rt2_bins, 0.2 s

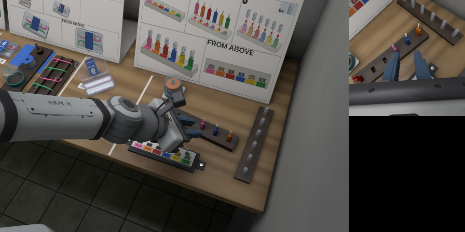R 308 -485 98, 26 -66 -71, -94 -33 -4, 24. Base. Camera -64 -426 741, 54 -2 -84, -10 -99 -3

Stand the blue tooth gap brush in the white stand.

0 129 119 127 127 130 156 199 128 128 128
